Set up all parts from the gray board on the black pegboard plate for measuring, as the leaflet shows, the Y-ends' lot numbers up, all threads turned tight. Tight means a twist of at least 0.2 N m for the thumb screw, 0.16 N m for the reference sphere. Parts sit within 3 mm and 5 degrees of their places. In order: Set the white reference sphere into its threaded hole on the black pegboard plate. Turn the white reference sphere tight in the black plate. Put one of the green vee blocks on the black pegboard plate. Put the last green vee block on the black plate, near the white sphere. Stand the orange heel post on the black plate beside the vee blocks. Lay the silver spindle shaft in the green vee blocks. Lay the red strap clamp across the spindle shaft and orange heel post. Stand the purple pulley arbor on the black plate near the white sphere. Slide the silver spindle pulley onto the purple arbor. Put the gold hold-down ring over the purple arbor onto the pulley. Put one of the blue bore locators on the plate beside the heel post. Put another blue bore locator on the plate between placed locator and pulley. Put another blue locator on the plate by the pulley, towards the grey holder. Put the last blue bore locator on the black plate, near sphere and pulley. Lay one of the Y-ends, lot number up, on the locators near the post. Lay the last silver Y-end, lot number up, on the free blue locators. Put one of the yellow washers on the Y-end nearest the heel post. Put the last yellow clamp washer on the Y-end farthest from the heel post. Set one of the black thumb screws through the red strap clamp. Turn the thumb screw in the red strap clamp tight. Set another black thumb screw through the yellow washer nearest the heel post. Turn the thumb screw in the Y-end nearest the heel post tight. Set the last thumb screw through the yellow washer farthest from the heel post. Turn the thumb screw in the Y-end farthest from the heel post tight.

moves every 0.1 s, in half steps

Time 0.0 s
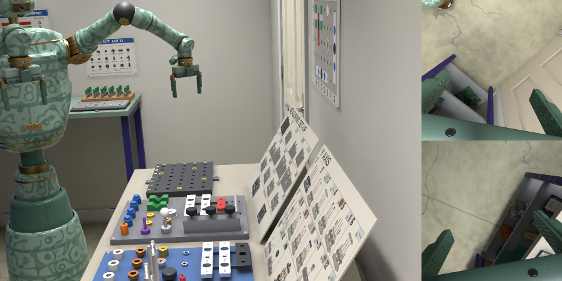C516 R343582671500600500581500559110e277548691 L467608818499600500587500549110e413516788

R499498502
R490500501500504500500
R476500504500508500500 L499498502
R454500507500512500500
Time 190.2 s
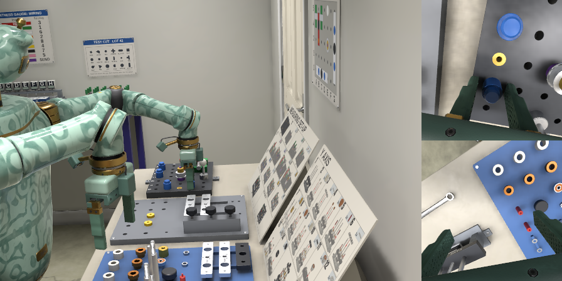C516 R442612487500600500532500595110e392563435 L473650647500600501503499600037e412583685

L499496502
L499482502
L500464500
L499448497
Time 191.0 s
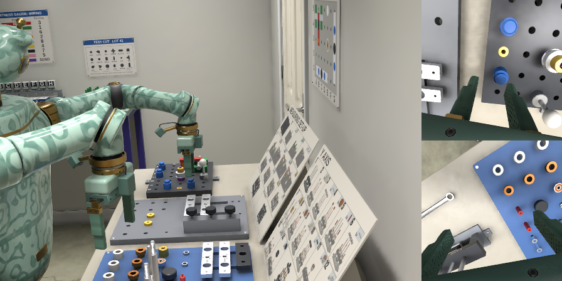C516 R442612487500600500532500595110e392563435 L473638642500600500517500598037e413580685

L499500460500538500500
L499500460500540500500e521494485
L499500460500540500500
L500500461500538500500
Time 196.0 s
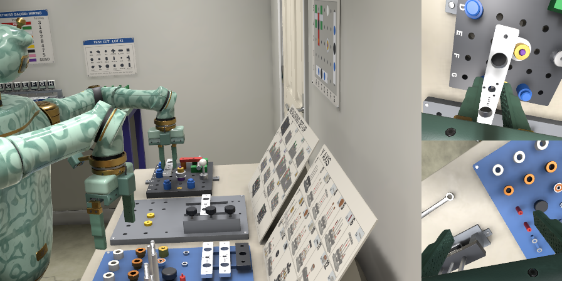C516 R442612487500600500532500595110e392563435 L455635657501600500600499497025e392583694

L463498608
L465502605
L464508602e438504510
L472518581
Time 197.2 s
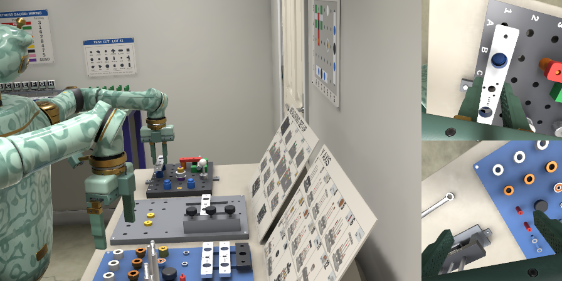C516 R442612487500600500532500595110e392563435 L445642686500600501600500497025e374583697

L498508499
L501504498
L500502500
L499500502
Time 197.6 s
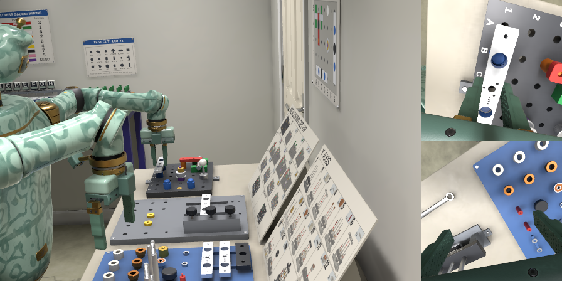C516 R442612487500600500532500595110e392563435 L446643686500600501600500497025e374583697

hold
L497500501
L498502499
L500504500
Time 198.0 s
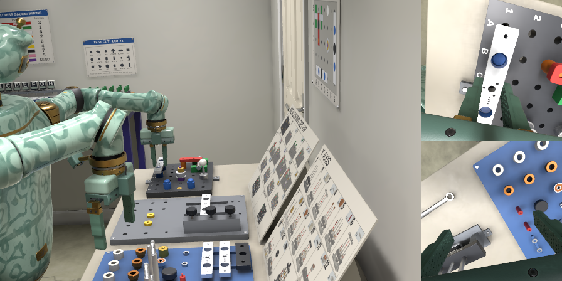C516 R442612487500600500532500595110e392563435 L445643686500600501600500497025e374583697

L500508500
L500510500
L498506499
L498502499
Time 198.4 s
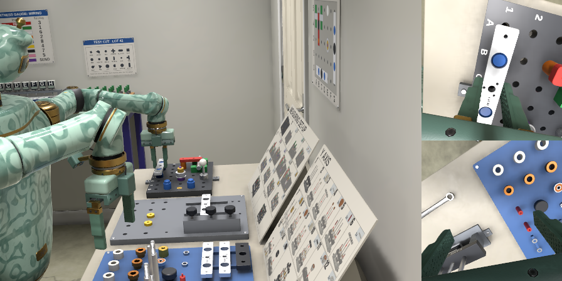C516 R442612487500600500532500595110e392563435 L445645686500600501600500497025e374583697

hold
hold
L498502499500500500510
hold
hold
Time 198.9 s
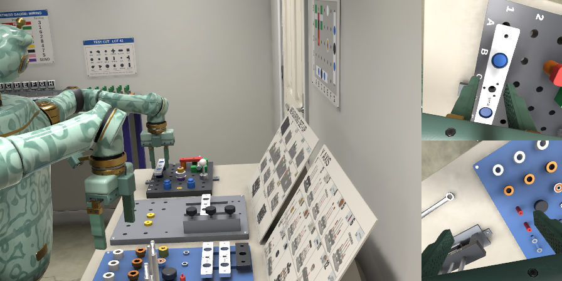C516 R442612487500600500532500595110e392563435 L445645686500600501600500497035e374583697

hold
L500490500
L500472500
L503458490
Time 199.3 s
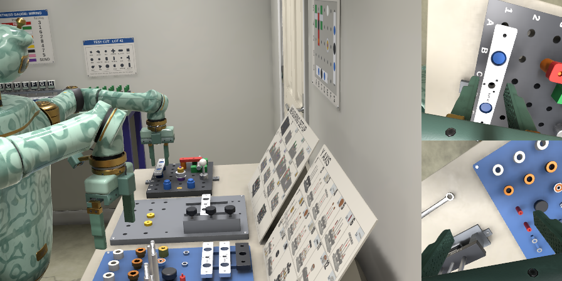C516 R442612487500600500532500595110e392563435 L446641686500600501600500497035e374583697

L511452474
L525462447
L539482420
L545498401
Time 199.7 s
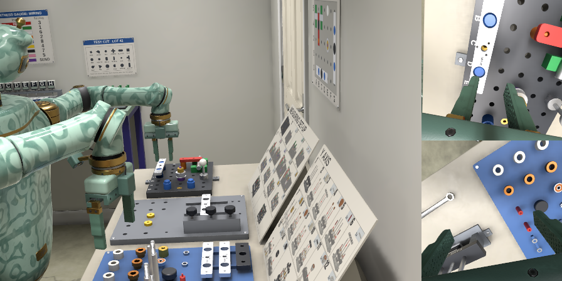C516 R442612487500600500532500595110e392563435 L452635673500600501600500497035e381582697

L549504396
L547504398
L547504398e588498471
L549504396e586494465
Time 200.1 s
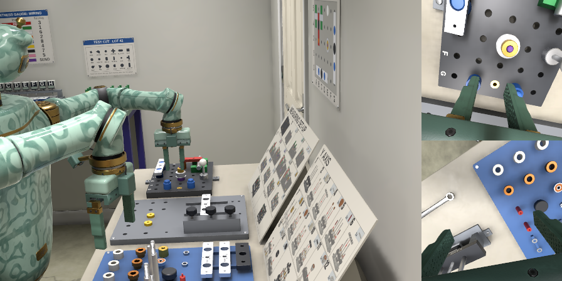C516 R442612487500600500532500595110e392563435 L462636651500600501600500497035e400583692

L549502396
L547504398
L547504398
L547504398498500499500
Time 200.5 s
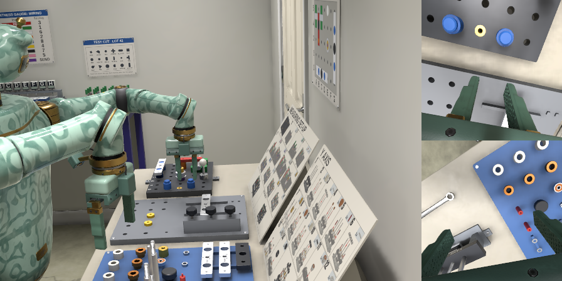C516 R442612487500600500532500595110e392563435 L471637631500600501600500497035e419583681

L547504398
L547504398
L546506400
L537514419
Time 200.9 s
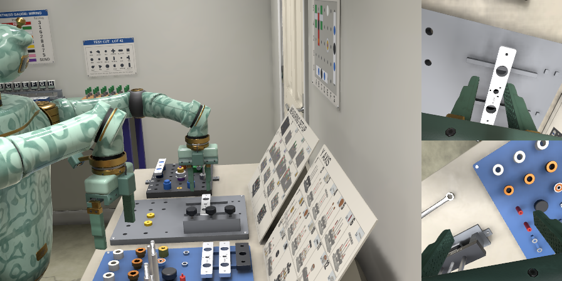C516 R442612487500600500532500595110e392563435 L481639609500600501600500497035e434583664

L524526452
L510526480
L502514497
L500502500
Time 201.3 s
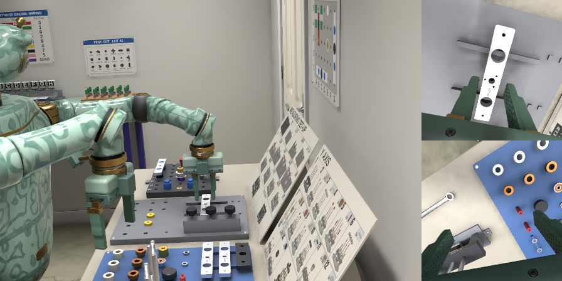C516 R442612487500600500532500595110e392563435 L485643603500600500600500497035e438585658

hold
hold
L499512502
L499524502
L499526502
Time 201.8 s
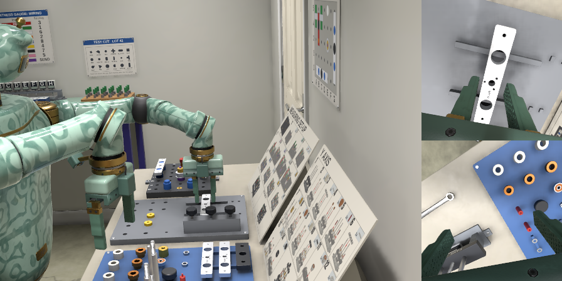C516 R442612487500600500532500595110e392563435 L485645603500600500600500497035e438587658

L499522502
hold
hold
L498498499
